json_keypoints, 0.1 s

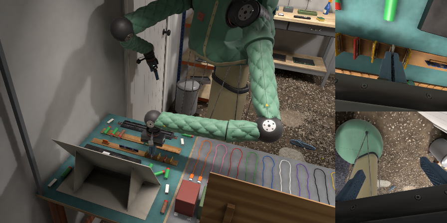R 226 -394 86, -29 0 -96, -19 -98 6, 110. L 614 259 30, 1 0 -100, 63 -77 0, 3. Base. Camera 1153 1152 1004, -47 -68 -57, -84 53 6
{"right": {"points": [260.8, -394.3, 201.2, 238.5, -330.5, 82.6, 214.5, -458.1, 89.8]}, "left": {"points": [613.6, 258.2, 149.7, 621.4, 249.9, 29.8, 607.1, 267.4, 29.7]}, "base": [0.0, 0.0, 0.000]}

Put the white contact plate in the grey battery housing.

{"right": {"points": [260.8, -394.3, 201.2, 238.6, -330.6, 82.5, 214.5, -458.1, 89.8]}, "left": {"points": [614.3, 258.8, 149.2, 620.7, 251.1, 29.2, 608.0, 266.6, 29.2]}}
